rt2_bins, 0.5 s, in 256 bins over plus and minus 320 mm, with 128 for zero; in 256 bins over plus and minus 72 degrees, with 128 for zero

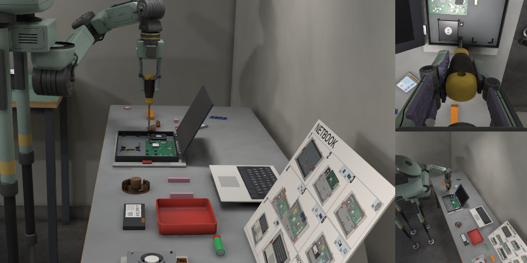R 524 57 187, 0 0 -100, -100 -5 0, 31. Base. Camera 486 -1881 592, 10 96 -28, 99 -9 4

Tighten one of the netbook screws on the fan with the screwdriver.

0 129 128 128 128 128 28 210 128 128 128
